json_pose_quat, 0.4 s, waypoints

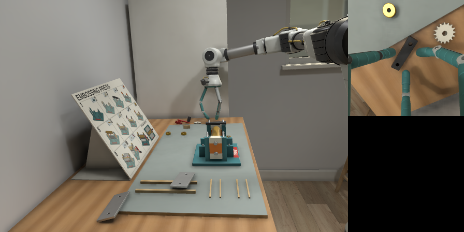R 356 -680 35, 2 12 -99, 35 -93 -10, 40, tips 0 -26 200, 23 13 200, -23 13 200. Base. Camera 556 721 379, -1 -97 -23, -100 2 -6
{"arm": {"position": [0.356, -0.680, 0.035], "rotation": [0.057, -0.983, -0.175, -0.020], "gripper": 0.040, "thumb": [0.000, -0.026, 0.200], "index": [0.023, 0.013, 0.200], "middle": [-0.023, 0.013, 0.200]}, "base": [0.000, 0.000, 0.000]}

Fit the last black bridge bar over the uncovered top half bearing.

{"arm": {"position": [0.356, -0.677, 0.013], "rotation": [0.057, -0.982, -0.178, -0.020], "index": [0.022, 0.014, 0.200], "middle": [-0.022, 0.014, 0.200]}}
